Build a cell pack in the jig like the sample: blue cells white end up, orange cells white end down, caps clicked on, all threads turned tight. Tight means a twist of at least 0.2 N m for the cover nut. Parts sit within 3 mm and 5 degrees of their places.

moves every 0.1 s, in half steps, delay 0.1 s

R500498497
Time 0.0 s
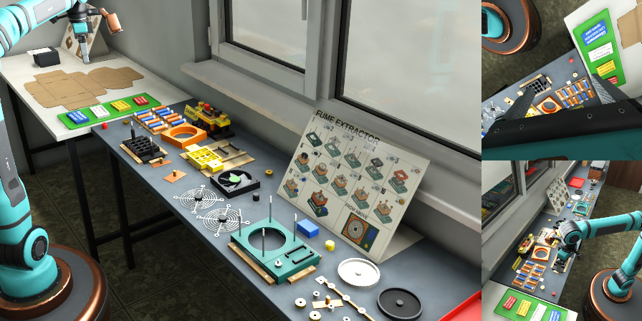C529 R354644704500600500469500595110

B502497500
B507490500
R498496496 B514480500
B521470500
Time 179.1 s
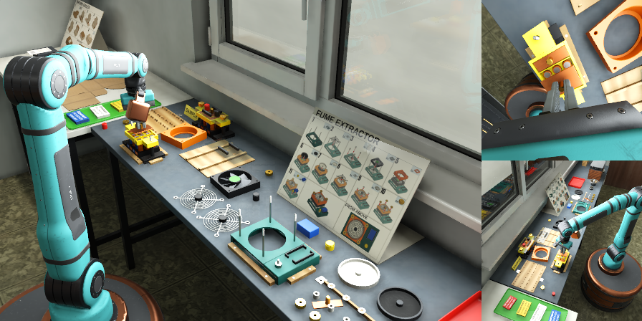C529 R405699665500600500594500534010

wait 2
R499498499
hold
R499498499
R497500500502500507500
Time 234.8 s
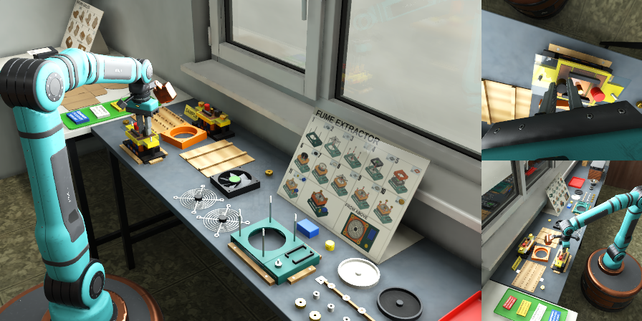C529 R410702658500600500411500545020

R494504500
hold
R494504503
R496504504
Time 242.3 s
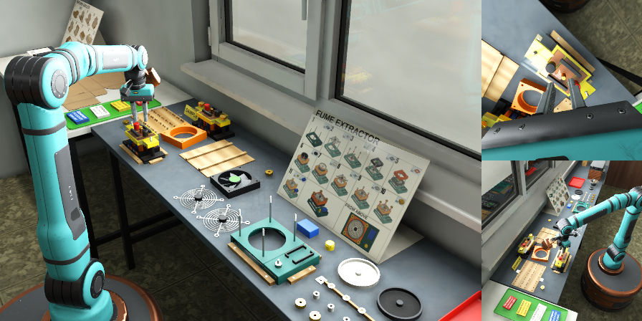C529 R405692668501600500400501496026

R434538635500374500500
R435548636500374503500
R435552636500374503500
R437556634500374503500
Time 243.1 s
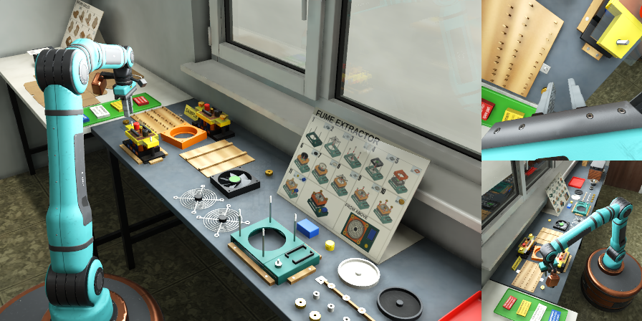C529 R384707712500600499489499401026

R469538564501438501500
R480524536501462501500
hold
hold
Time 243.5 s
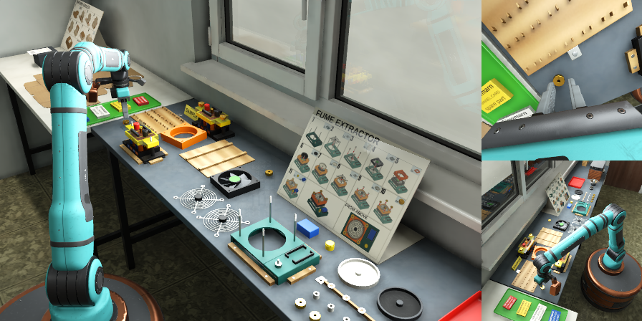C529 R378714725500600499531499405026

hold
hold
R499500499500500500512
R499504499
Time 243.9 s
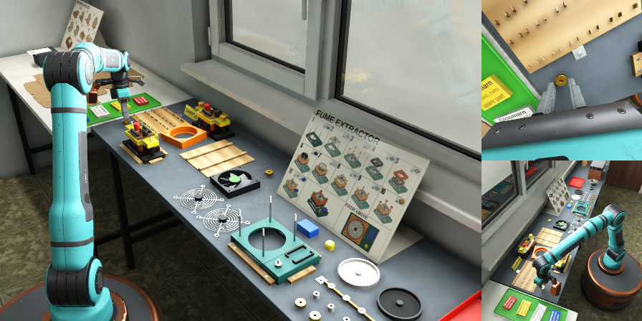C529 R378715725500600500533500406029

R497508500
R497510500
R497512500
R499514499
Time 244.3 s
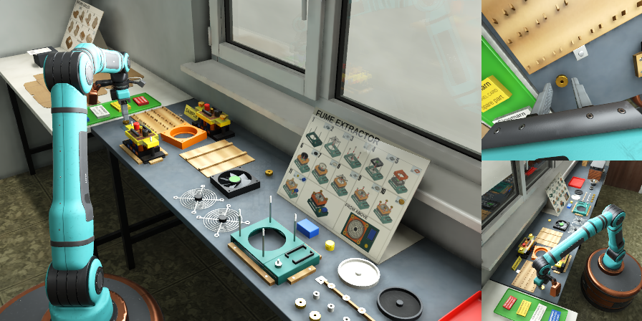C529 R377717726500600500534499406038

R499516499
R500516497
R499516499
R499514499
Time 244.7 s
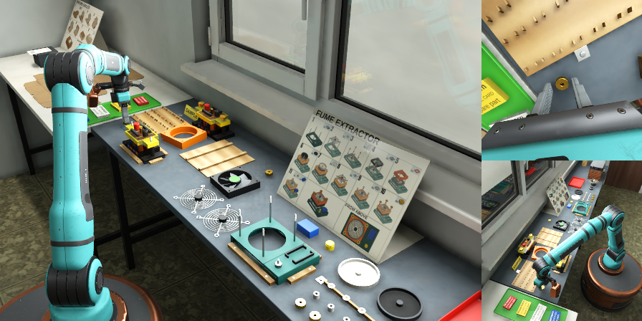C529 R377720726500600499534499406038

R499512499
R500508497
hold
hold
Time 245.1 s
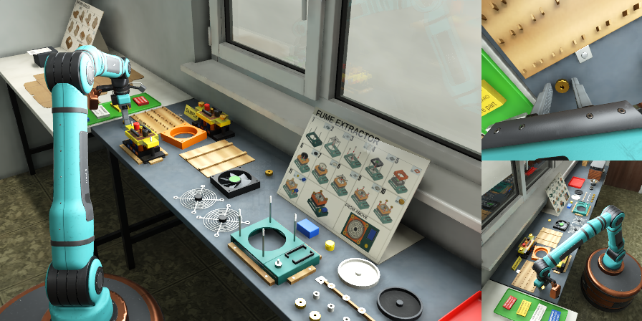C529 R377722726500600499534499406038

R499498499
hold
hold
R499496499501500501462
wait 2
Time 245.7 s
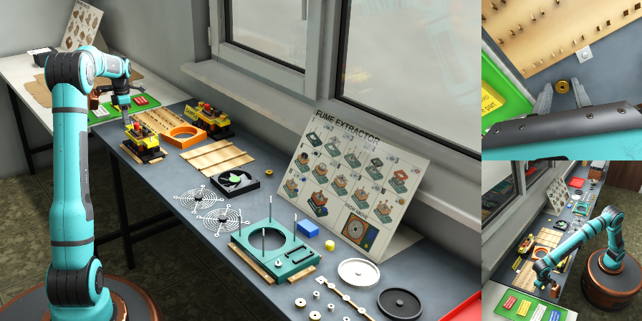C529 R377722726500600500534500406026

hold
R500494497
R500490497
R501480490501498499500
R506468478501494499500
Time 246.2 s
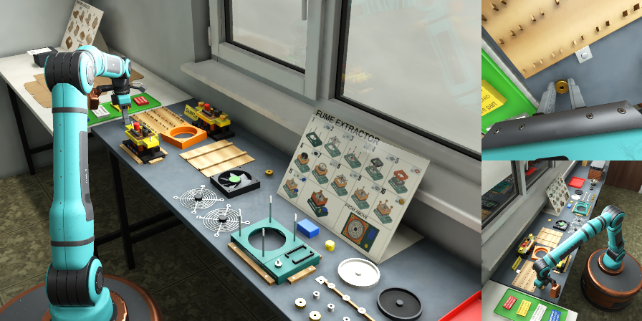C529 R377721726499600500534500406024

R514452458500484500500
R524438432500474500500
R533428405500466500500
R539420384500458500500
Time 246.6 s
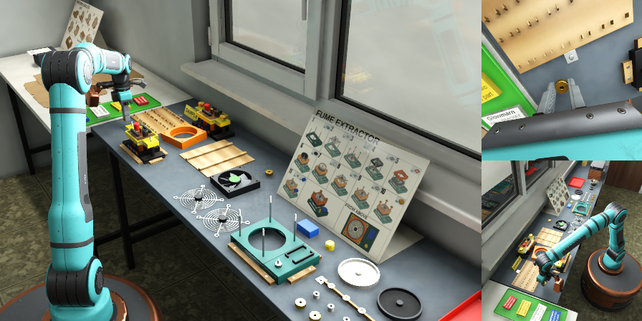C529 R380714719500600500542500409024

R544420369499454499500
R546422363499454499500
R544434369499458499500
R539450384499466499500
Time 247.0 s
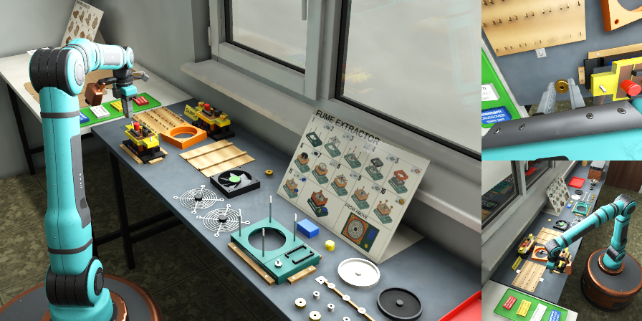C529 R388702698500600501564501423024

R530468408499474499500
R520484437
R513492463499492499500
R505496480
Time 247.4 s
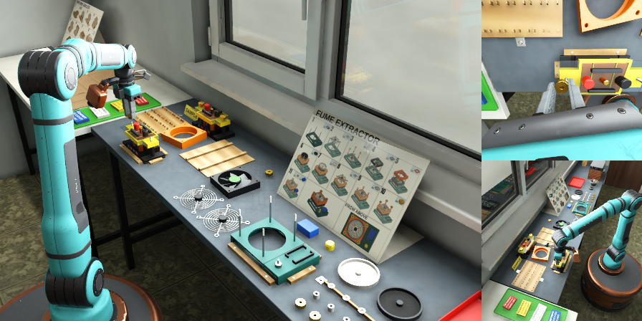C529 R393697684500600500574500433024

hold
hold
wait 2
R500500497
R501504499501500501500
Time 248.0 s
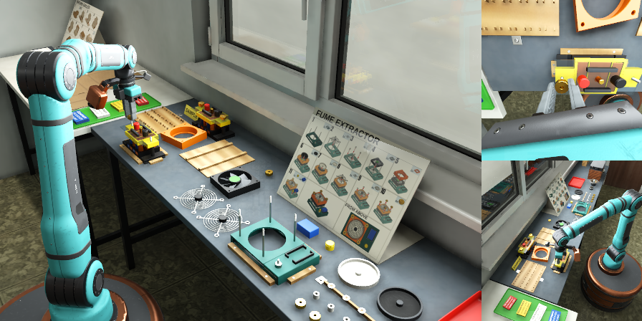C529 R393697683500600500575500433024

R501508499
R500510497
R499512499
R499512499
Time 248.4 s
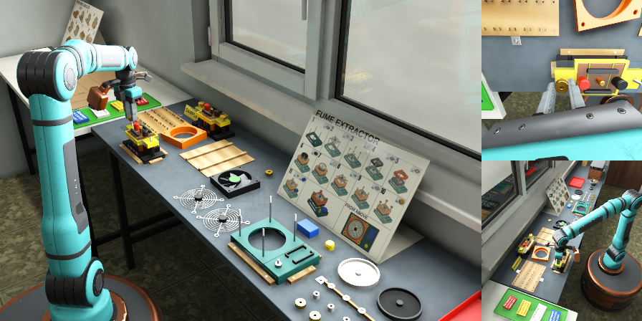C529 R394699683500600500574500433024

R499512499
R500512497
R500510497
hold
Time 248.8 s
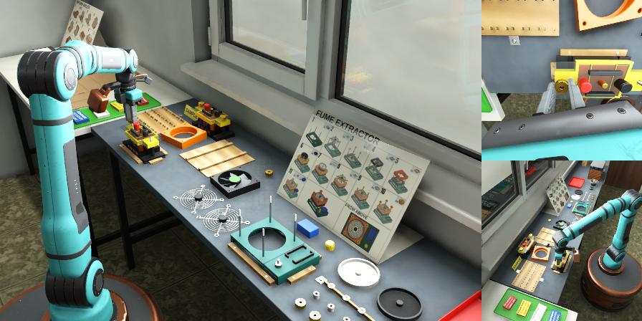C529 R393701683500600500575501433024

hold
hold
R499502499500542500500
R499502499500586500500
R499502499500620500500
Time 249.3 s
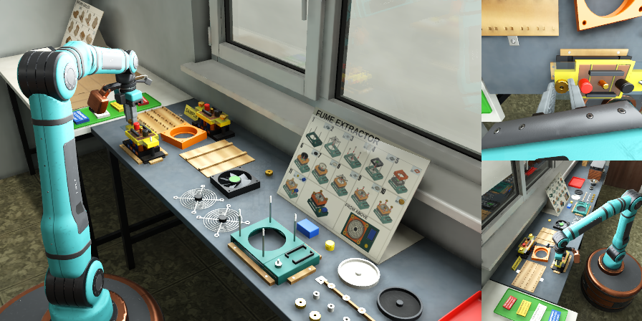C529 R393701683500600500572500430024

R499502499500634500500
R499502499500638500500
R499502499501638501500
R499502499501638501500
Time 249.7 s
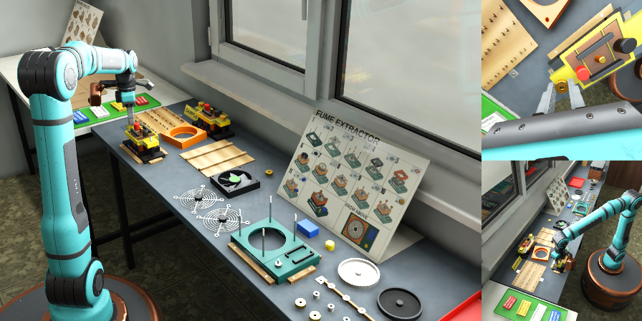C529 R393701683500600500510500400024

R499502499501634501500
R499502499501610501500
R500502500501582501500
R500502500500560500500
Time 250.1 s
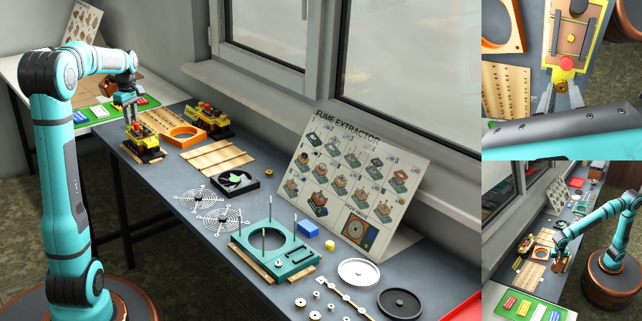C529 R393701683500600500441500420024

R500502500500552500500
R500502500500548500500
R500502500500552500500
R500502500500576500500
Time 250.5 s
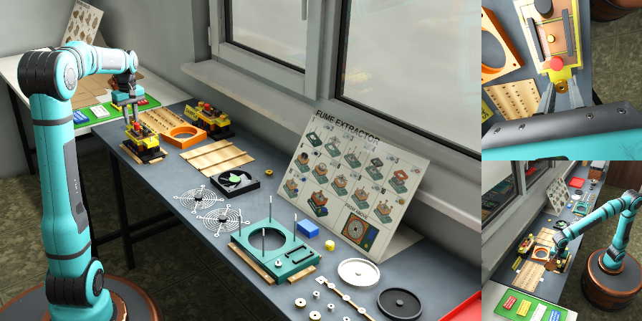C529 R393702683500600500418500442024

R500502500500604500500
R500502500501624499500
R500502500501634499500
R500502500501636499500
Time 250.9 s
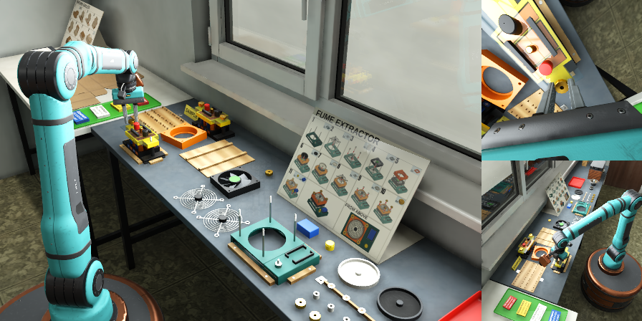C529 R393702683499600500401499489024

R500502500500634500500
R500502500500610500500
R500502500500582500500
R500502500501560499500
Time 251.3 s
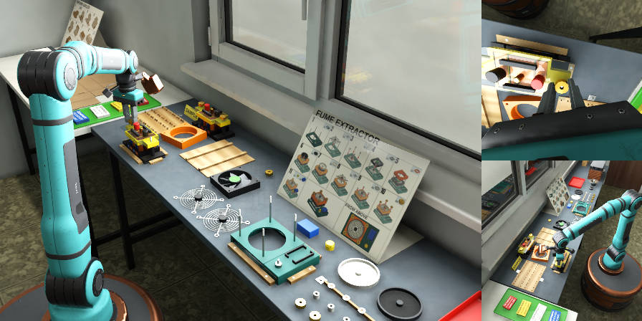C529 R393702683499600500419499558024

R500502500501552499500
R501502499500548500500
R501502499500552500500
R501502499500576500500
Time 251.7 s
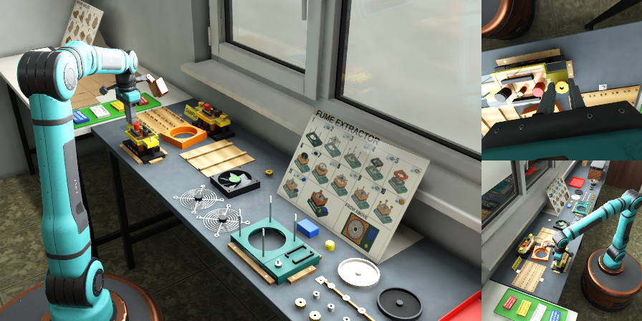C529 R393702683499600500441499581024

R501502499500604500500
R501502499500624500500
R501502499499634499500
R501502499499636499500
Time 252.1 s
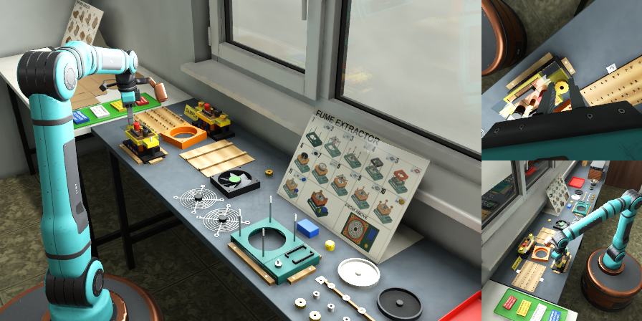C529 R393702683499600500487499599024

R501502499500638500500
R501502499500638500500
R501502499499640501500
R501502499499640501500
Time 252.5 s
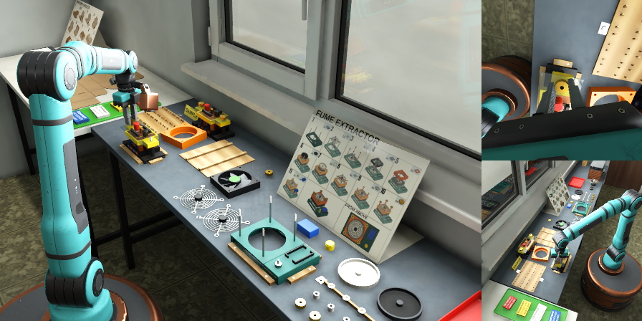C529 R393702683500600501560499580024

R501502499499632501500
R501502499499596501500
hold
R500502497500522500500
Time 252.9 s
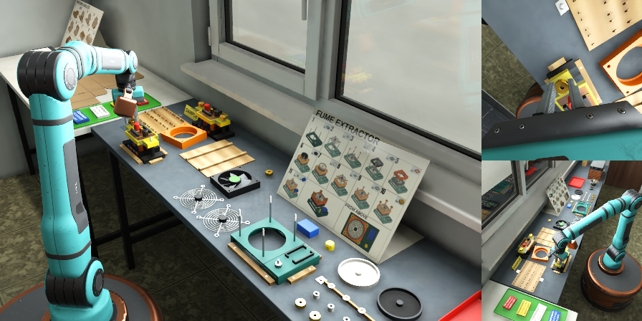C529 R393702683500600501598500521024

hold
hold
hold
hold
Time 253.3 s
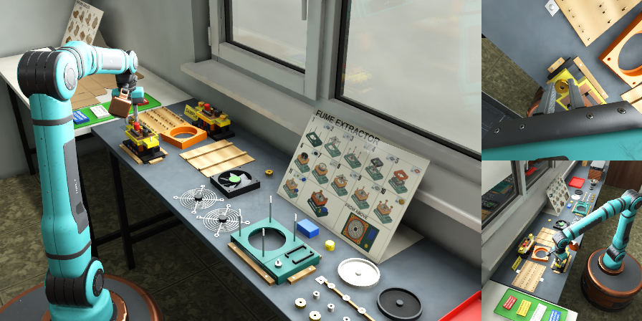C529 R393702683500600500599500512024

R499496499
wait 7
R500500497500454500510
R500500497500408500509
R500502497500372500500
R500500497501360499500
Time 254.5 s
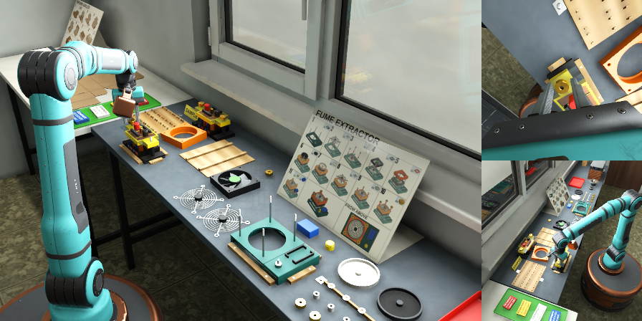C529 R393702683500600500595500531034

R500498497501354499500
R500496497501354499500
R499496499501354499500
R499498499501354499500
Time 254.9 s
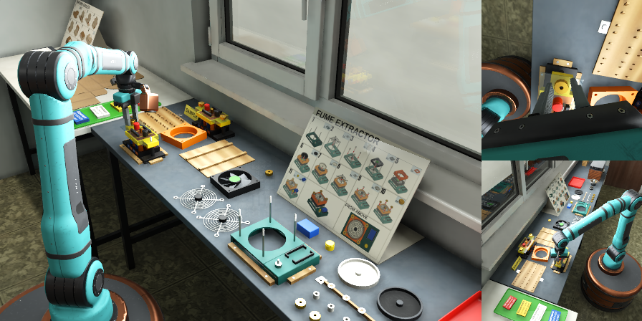C529 R393702683499600500544500590033

R499498499501354499500
R498498496501354499500
R498496496501354499500
R500496497500354500500
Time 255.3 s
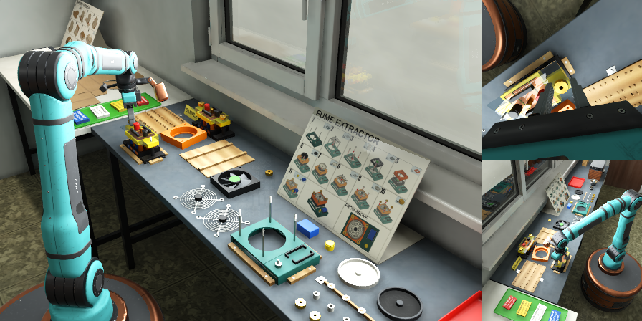C529 R393702683500600500463500593033

R499496499500352500500
R499498499500352500500
R499498499503354500500
R500498497503354500500
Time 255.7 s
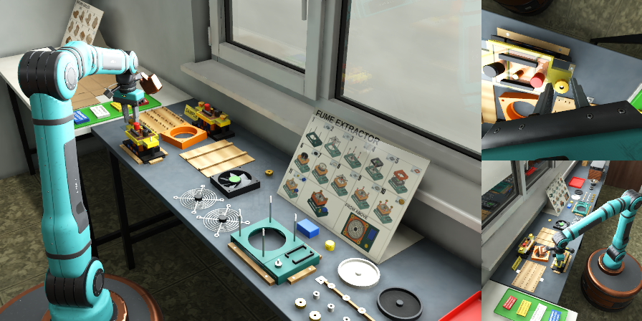C529 R393702683500600500407500536033

R500496497501354501500
R500496497500354500500
R499498499500354500500
R499498499500354500500
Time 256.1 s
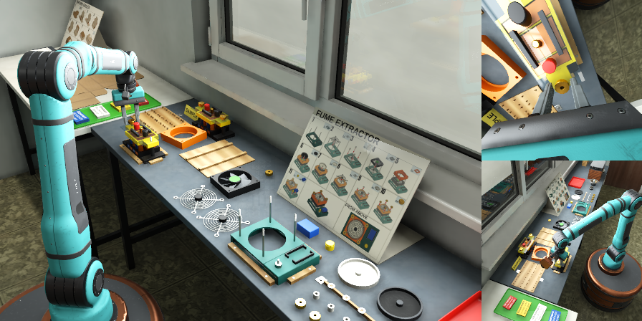C529 R393702683500600500411500455033

R499498499500354500500
R499496499500354500500
R499496499500354500500
R500498497500354500500
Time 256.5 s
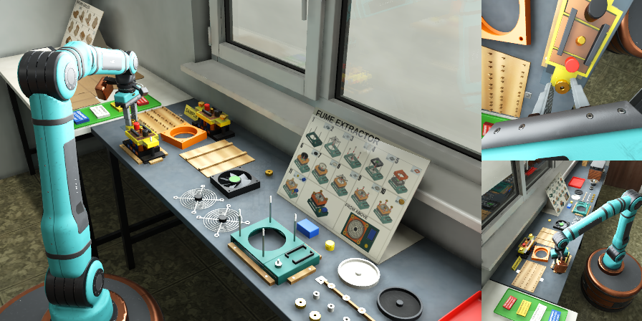C529 R393702683500600500472500404033

R500498497500354500500
R500498497500354500500
R499496499500354500500
R499496499501360499500
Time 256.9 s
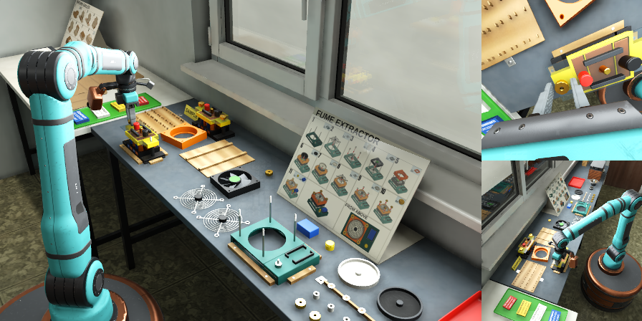C529 R394702683500600500560501420033

R499498499501398499500
hold
hold
hold
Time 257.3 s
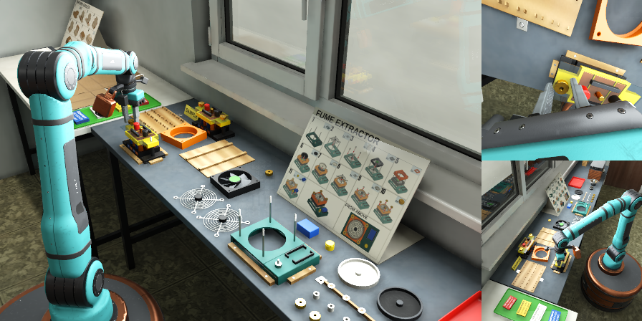C529 R393702683500600501593501463033

hold
hold
R500496497500546500467
R500496497500592500500
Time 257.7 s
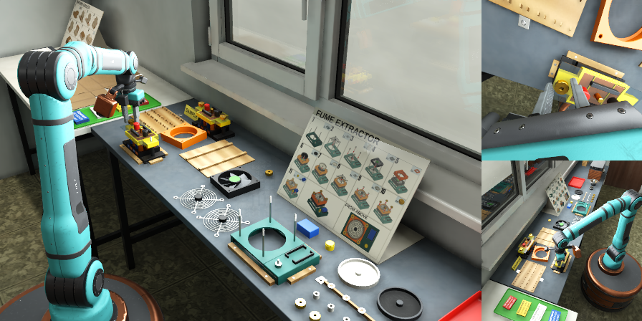C529 R393702683500600501593500463033

R499496499499628501500
R499498499499640501500
R499498499500644500500
R499498499500646500500
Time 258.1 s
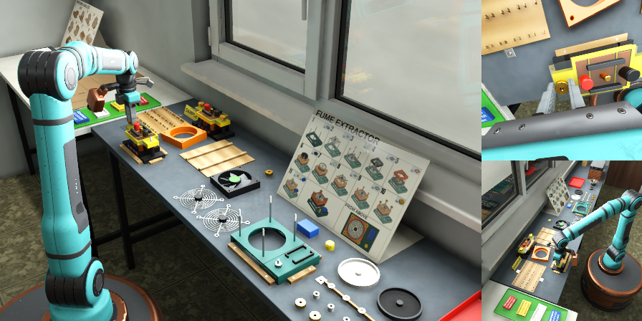C529 R394702683500600500549500413025

R499498499500648500500
R499498499501642501500
R499496499501616501500
R499496499501586501500
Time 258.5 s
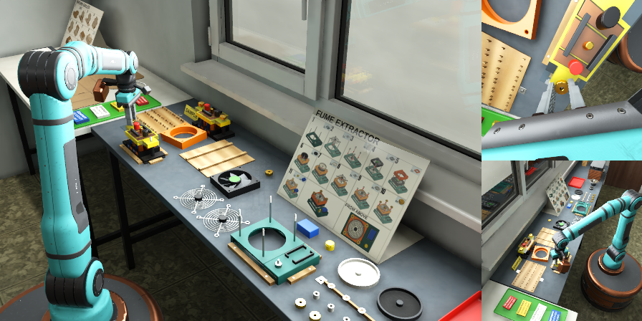C529 R394702683500600500470500405025

R497496500500562500500
R497496500500552500500
R497496500500548500500
R499496499501552501500
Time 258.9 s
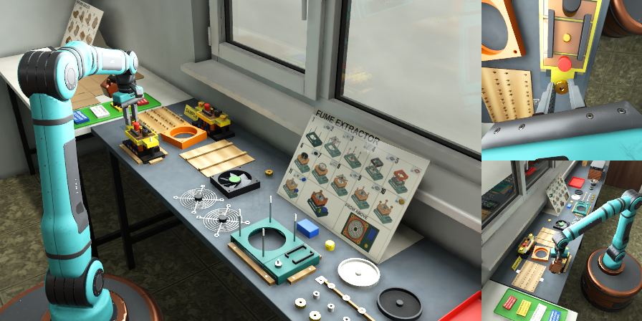C529 R393702683500600500437500422025

R499496499501576501500
R499496499500606500500
R500496500500630500500
R500498500500640500500
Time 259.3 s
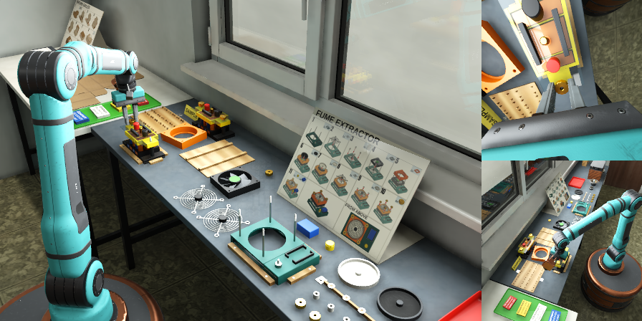C529 R393702683500600500409500459025

R500498500500644500500
R500498500501642499500
R500498500501618499500
R500498500501588499500
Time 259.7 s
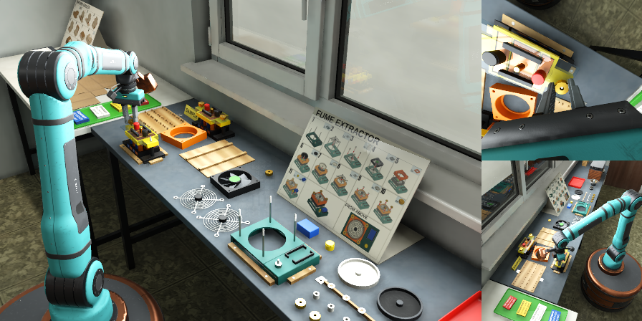C529 R393702683499600500407499536025

R500498500501564499500
R500498500501554499500
R501498499500550500500
R501496499500550500500
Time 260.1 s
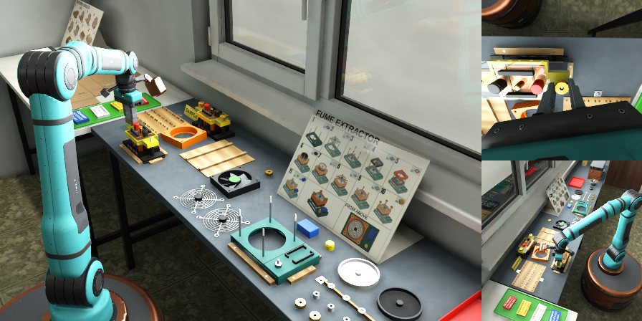C529 R393702683500600500430500572025

R501496499500572500500
R501498499500602500500
R501498499500628500500
R501498499500638500500
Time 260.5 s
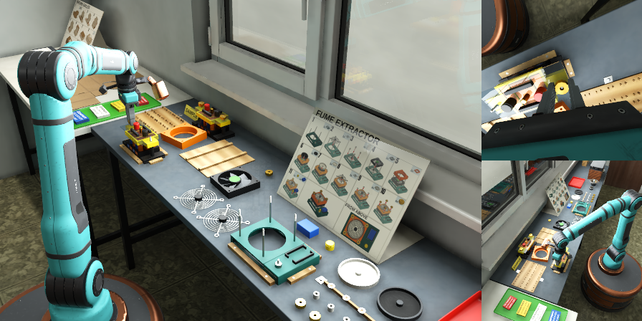C529 R393702683499600500474500596025

R501498499500620500500
R501496499499592499500
R501496499499566499500
R503496497499554499500
